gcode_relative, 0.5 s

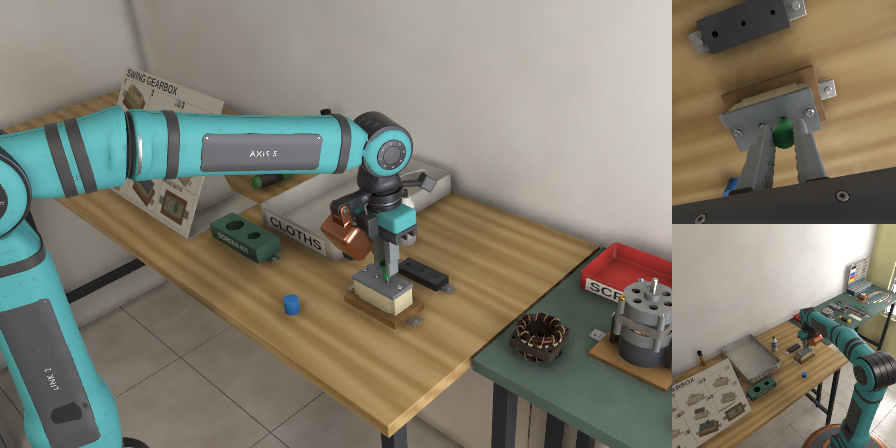R 549 -185 94, 0 0 -100, -10 -99 0, 18. Camera -139 -850 762, 57 64 -52, 71 -70 -9

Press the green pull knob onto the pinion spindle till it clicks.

G91 G1 X-0.9 Y-0.1 Z-14.8 A0.0 B0.0 C0.0 S0.3
